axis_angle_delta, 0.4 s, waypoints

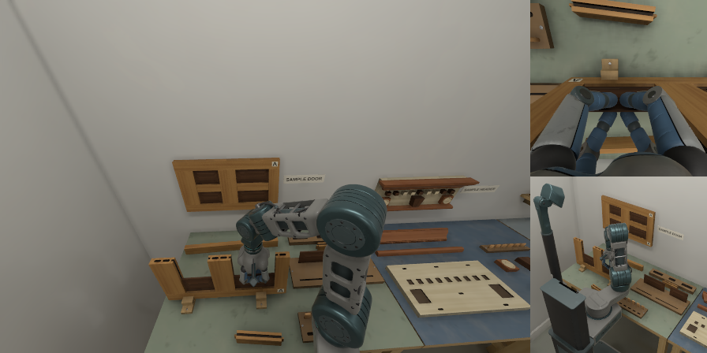R 401 176 137, 0 0 -100, 70 71 0, 14, tips 0 -16 156, 16 0 157, 0 17 157, -17 0 157. Base. Camera 30 158 785, 85 -5 -52, -5 -100 0

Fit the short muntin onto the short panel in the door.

position: 0.9 -0.5 11.5; rotation: -0.02 0.00 -1.00 14.0; gripper: 7.2; thumb: 0.0 -2.9 0.1; index: 3.0 0.0 0.0; middle: 0.0 2.8 0.0; ring: -2.8 0.0 0.0
base: 0.0 0.0 0.0
